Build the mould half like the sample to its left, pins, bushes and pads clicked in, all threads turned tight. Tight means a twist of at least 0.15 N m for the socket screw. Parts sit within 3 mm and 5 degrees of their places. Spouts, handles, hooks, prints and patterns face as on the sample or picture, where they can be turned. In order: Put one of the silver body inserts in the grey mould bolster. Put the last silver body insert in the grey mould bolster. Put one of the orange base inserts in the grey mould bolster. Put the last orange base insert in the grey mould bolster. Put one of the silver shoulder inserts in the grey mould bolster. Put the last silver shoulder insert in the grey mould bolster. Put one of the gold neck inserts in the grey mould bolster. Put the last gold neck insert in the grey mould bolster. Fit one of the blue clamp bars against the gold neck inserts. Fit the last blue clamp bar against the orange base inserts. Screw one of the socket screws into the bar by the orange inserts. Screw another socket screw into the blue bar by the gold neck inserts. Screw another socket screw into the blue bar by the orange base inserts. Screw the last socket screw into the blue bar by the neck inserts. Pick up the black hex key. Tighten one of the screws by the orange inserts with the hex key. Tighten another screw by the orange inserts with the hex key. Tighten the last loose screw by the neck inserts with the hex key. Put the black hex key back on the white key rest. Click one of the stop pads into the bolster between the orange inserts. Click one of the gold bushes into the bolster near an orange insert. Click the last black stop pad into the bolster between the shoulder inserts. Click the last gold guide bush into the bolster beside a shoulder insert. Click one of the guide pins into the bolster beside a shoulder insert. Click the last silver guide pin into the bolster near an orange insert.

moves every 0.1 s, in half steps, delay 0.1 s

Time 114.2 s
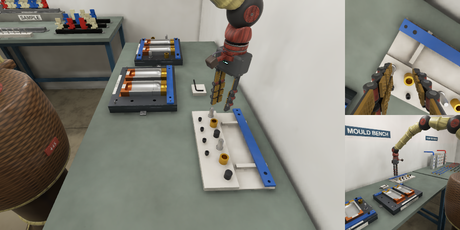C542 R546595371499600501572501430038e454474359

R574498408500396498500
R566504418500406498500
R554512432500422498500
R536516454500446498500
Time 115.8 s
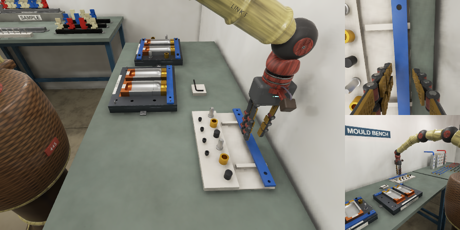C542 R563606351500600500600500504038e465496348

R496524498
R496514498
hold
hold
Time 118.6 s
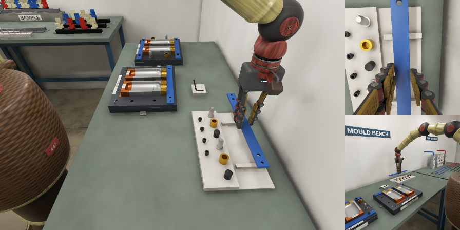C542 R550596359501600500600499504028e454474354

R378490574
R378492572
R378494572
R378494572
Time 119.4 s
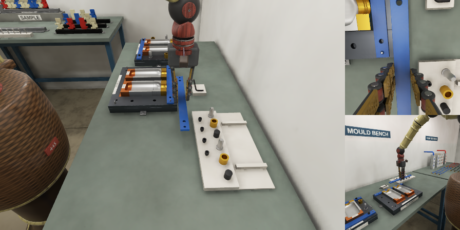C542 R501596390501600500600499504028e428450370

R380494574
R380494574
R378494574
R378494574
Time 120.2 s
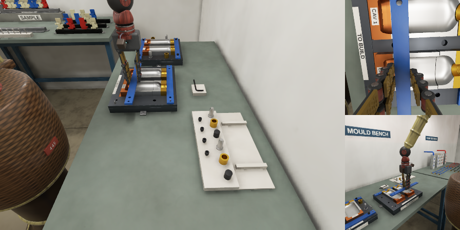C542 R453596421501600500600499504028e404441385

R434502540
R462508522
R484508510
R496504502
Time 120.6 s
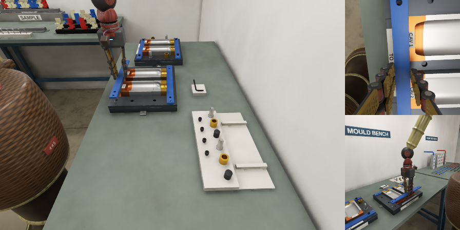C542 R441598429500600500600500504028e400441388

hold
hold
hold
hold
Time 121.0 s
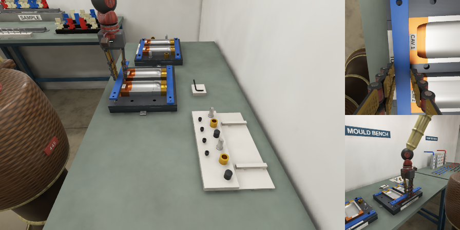C542 R441599429500600500600500504028e401441389

R498494500
R498498500
R498502500
R498508500
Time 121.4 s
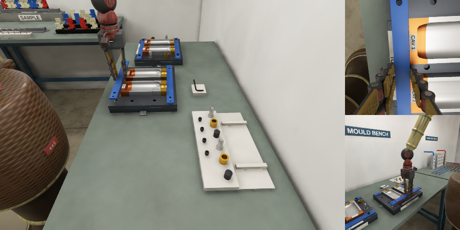C542 R441599429500600500600500504028e401442389

R498512500
R498512498
R498510498
R498508498
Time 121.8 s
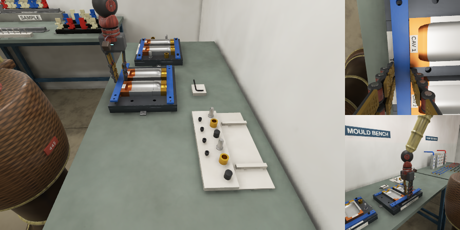C542 R441603430500600500600500504028e402444391

R498508498
R498504498
R498500498
hold
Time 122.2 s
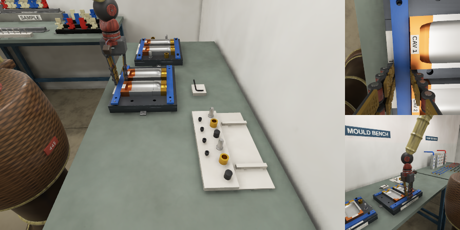C542 R441606430500600500600500504028e404446392

R498494498
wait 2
R498496498500500500510
R498496498500500500507
hold
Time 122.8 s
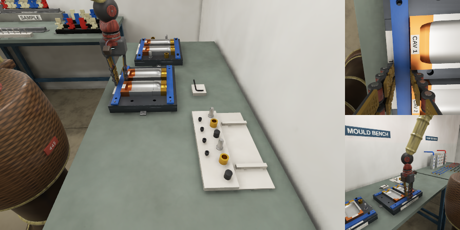C542 R441606429500600500600500504028e404446392

hold
hold
R498496498
hold
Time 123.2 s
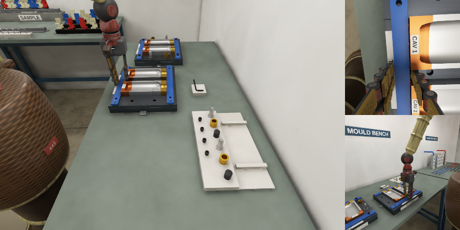C542 R441606430500600500600500504035e404446392

hold
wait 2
R498486498
R498472498
R500454496
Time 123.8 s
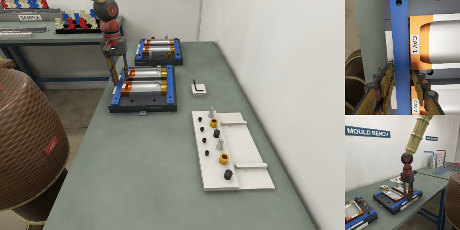C542 R441605430500600500600500504035e403444391

R504446492500496500489
R524456480500486500500
R546474468500476500500
R572490452500464500500
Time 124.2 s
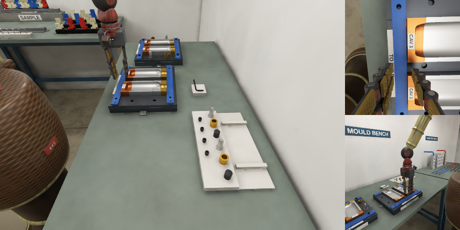C542 R444596427500600500599500511035e402440386

R592496438500454500500
R604498428500448498500
R608496424500446498500
R608496424498444498500
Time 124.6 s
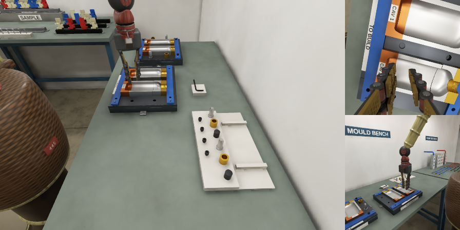C542 R461596417499600501593500537024e410442381

R608496424498444498500
R608498424500444498500
R610498424500444498500
R612496424500444498500
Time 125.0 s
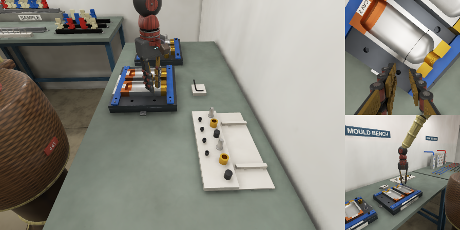C542 R486595399499600501568500574024e424448371

R610496426498444498500
R610496426500444496500
R606498428500444496500
R594504434500452498500
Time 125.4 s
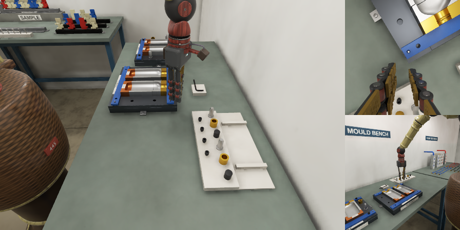C542 R506595386499600501539500592024e433453366

R576512446498460498500
R550518464498472498500
R528516480500484498500
R510508492500494498500
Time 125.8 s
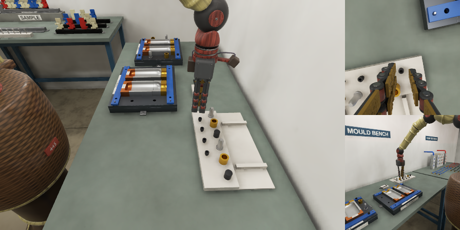C542 R524599374499600500509500600024e444462360

R502500498
hold
hold
hold
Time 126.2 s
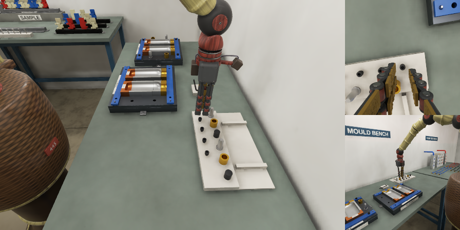C542 R525599374500600500508500600024e444463360

R498500498
R498504498
R496516498
R496526500
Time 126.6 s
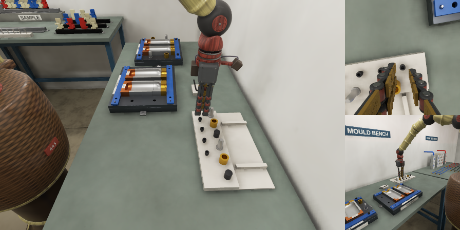C542 R525601374500600500508500600024e445464360

R496534500
R500532500
R498524498
R498512498
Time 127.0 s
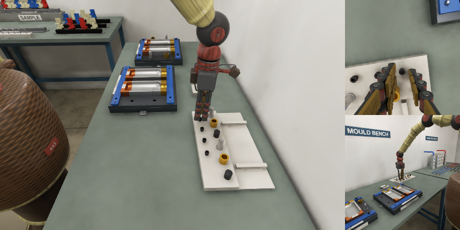C542 R525608374500600500508500600024e447468361

R498502498
hold
hold
R498496498500500500476
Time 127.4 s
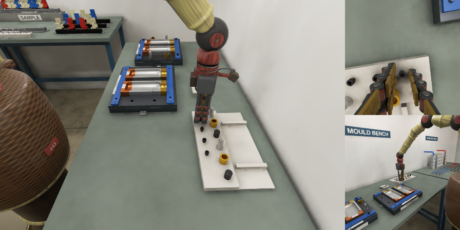C542 R525609374500600500508500600024e447469361

hold
hold
hold
hold
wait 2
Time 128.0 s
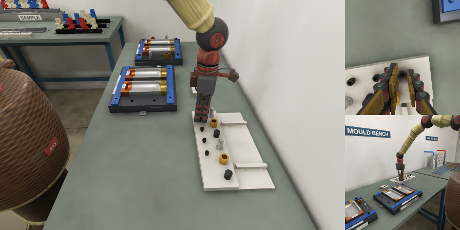C542 R525609374500600500508500600011e447469361

hold
hold
hold
hold
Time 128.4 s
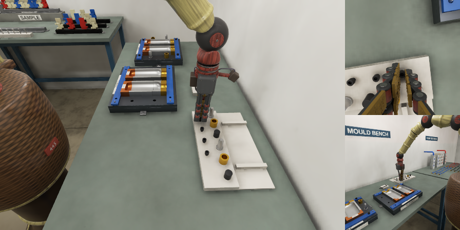C542 R525609374500600500508500600009e447469361

hold
R498492498
R498484498
R498472498
R498458498
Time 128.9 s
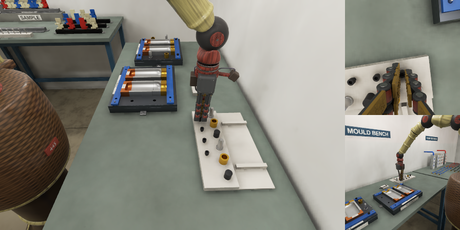C542 R525608374500600500508500600009e447467361

R496444500
R492438504500498500500
R478444516500494500500
R462456534500490500500
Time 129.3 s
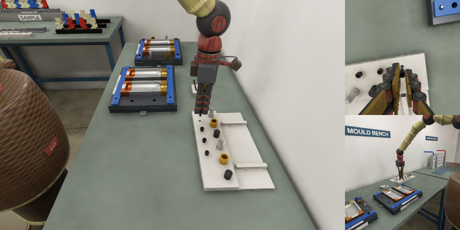C542 R524597374501600500507500600009e442460361

R438476558500484500500
R422488576500478500500
R408496588500474502500
R402496592500472502500
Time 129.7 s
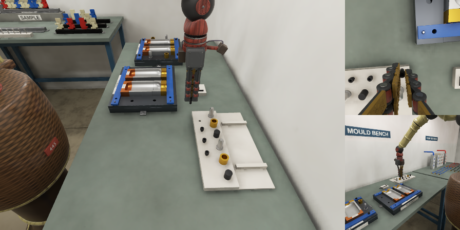C542 R511593388501600500495500600009e433453368

R400496594502472502500
R400498594502472502500
R402498594502472502500
R402498594502472502500
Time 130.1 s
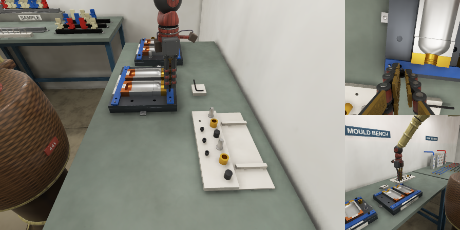C542 R491593407501600499475501597009e423448378

R402496594502472500500
R400496594502472500500
R402496594502472502500
R402496596500472502500
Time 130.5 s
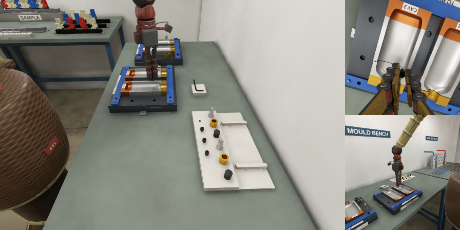C542 R472593427501600500456501590009e413445388

R402498596500472502500
R402498594502474502500
R406498588502474502500
R416498580502476502500
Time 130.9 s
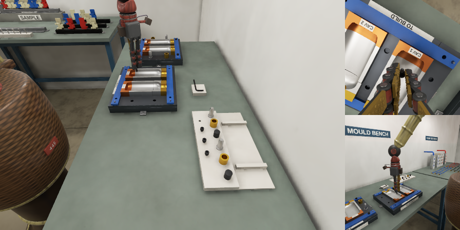C542 R452593447501600499440501580009e403445397

R434504564502482502500
R454512544502488502500
R476516522
R490516506
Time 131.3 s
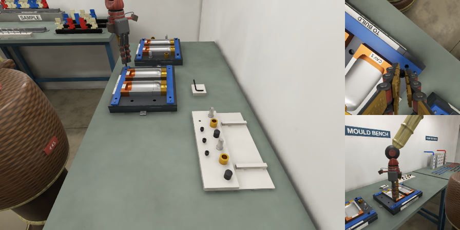C542 R441595459500600499431501573009e399447403

hold
hold
hold
R498496500500498500500
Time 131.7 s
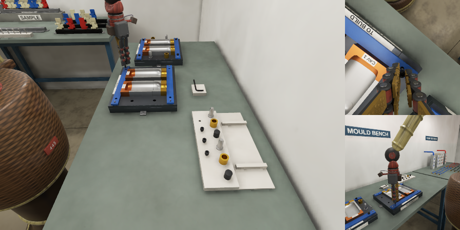C542 R440597460500600500431500572009e400448404

hold
hold
hold
hold
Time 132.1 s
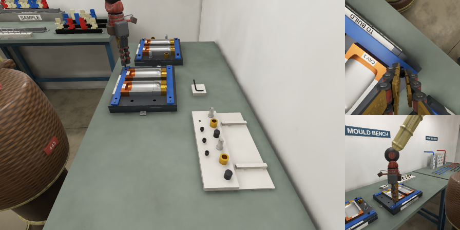C542 R440597460500600500430500572009e400448404

R498500498
R498504498
R498510498
R498514498
R498516498
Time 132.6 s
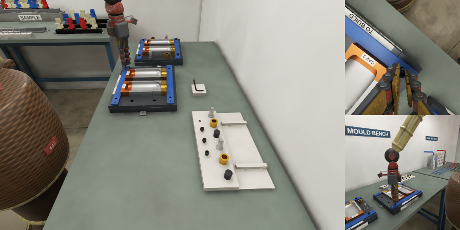C542 R440599460500600500430500572009e400450405

R498516498
R498512498
R498508498
R498500498
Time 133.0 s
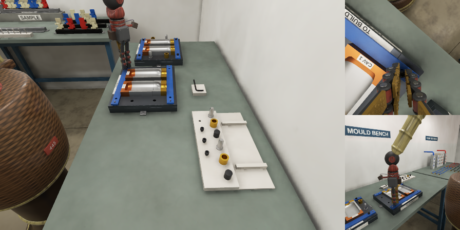C542 R440603460500600500430500572009e401452407

hold
hold
R498498498500512498500
R498496498500526498500
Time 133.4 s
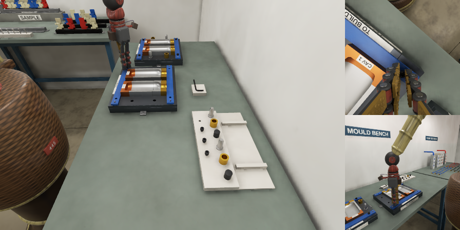C542 R440603460500600500432500573009e401452407

R500496498502548500500
R500496498502570500500
R500496498500596498500
R500496498500612498500
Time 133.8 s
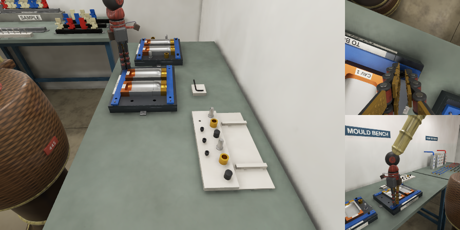C542 R440603460500600500463500593009e401451406

R500496498500620500500
R500496498500620500500
R500496498500622498500
R500496498500622498500
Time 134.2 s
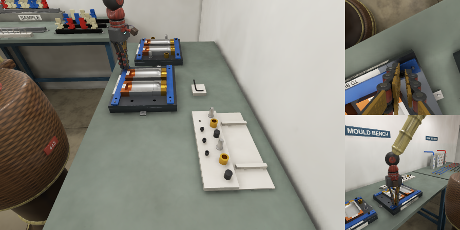C542 R440603460500600500554500584009e401451406

R500496498500622500500
R500496498500622500500
R500496498500622498500
R500496498500622498500
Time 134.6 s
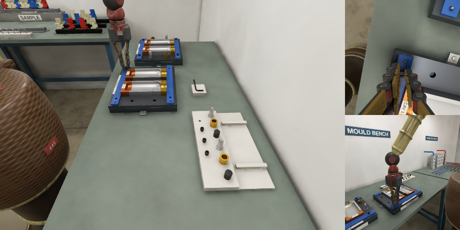C542 R440603460500600500597500524009e402452406

R500496498500622500500
R500496498500622500500
R498496498500622498500
R498496498500622498500
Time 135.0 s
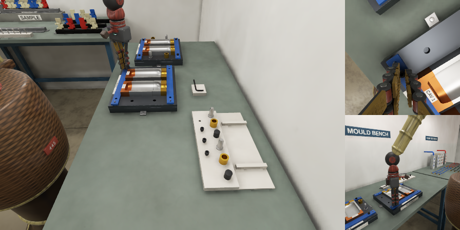C542 R440603460500600500575500434009e402452406

R500496498500622498500
R500496498500622500500
R500496498500622498500
R500496498500622498500
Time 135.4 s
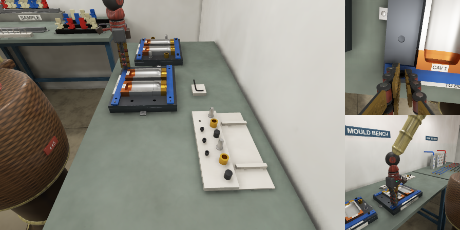C542 R440603460500600500498500400009e402452406

R500496498500622498500
R500496498500622498500
R500498498500622498500
R500498498500622498500
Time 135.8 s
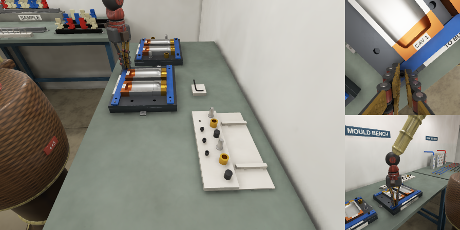C542 R440603460500600500423500436009e401452406

R500498498500620498500
R500498498500618498500
R500498498500606498500
R500498498498588500500
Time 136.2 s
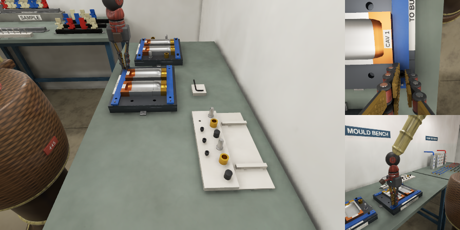C542 R440603460500600501401500512009e401452406

R500498498498562500500
R500498498500540498500
R500498498500520498500
hold
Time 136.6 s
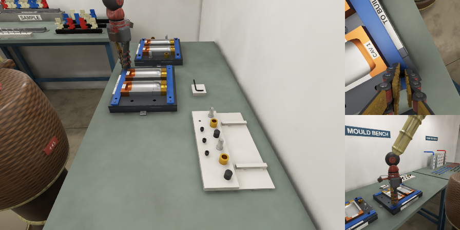C542 R440603460500600500410500543009e401452406

hold
R500498496500498498510
R500498496500498498509
hold
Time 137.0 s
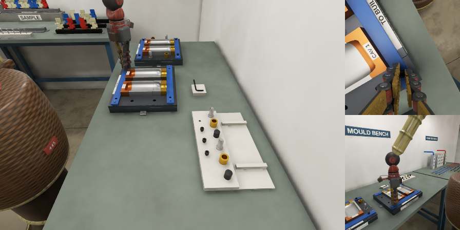C542 R440603460500600500410500544009e401452406

hold
hold
R498498498
R496496498
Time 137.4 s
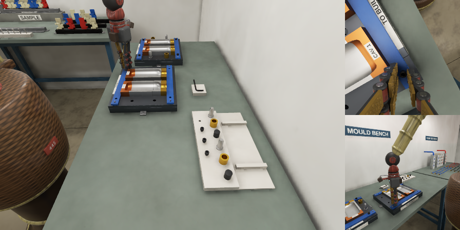C542 R440603460500600500410500544018e401452406

R496492498
R496486498
R498484498
R498486498500498500500
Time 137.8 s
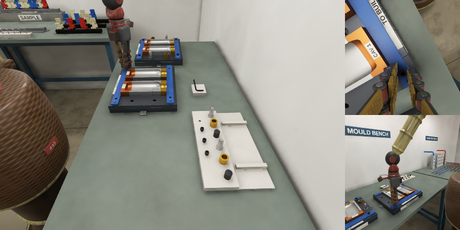C542 R440602460501600500410500543018e401451406

R498490498500484500500
R498490498500464500500
R498492498502430500500
R498494496502404500500
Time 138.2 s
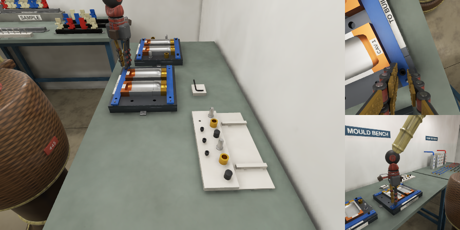C542 R440601460501600500404500527018e400450405

R498496496502386500500
R498496498502380500500
R500496498502378500500
R500496498502378498500
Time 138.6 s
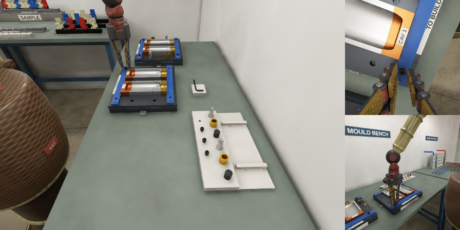C542 R440600460500600502419501441018e401450405

R500496496502378498500
R498496496502378498500
R498496498502378498500
R498496500502378496500
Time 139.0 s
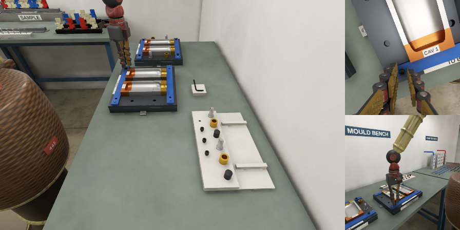C542 R440600459500600503492503400018e401449404

R498496498502380496500
R498496498502380496500
R498496498502378496500
R498496500504378496500
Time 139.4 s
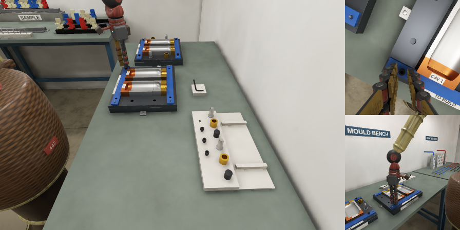C542 R440600460500600504570503429018e400449403

R498496500504378496500
R498496498502378494500
R498496498502378492500
R498496498502378492500
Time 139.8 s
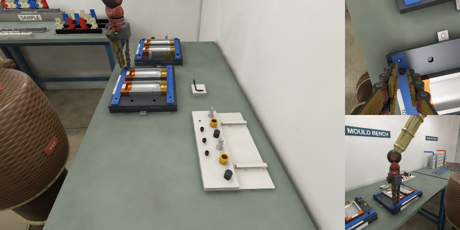C542 R440600460500600505600500496018e401449403

R496498498502378494500
R496498498502378494500
R498498498502378492500
R498496498504378492500
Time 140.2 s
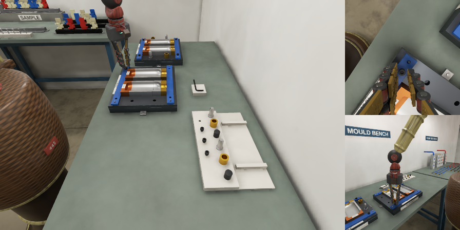C542 R440600460500600506568496573018e400449402

R496496498504378492500
R496496498502380492500
R498498498502382490500
R498498498502390490500
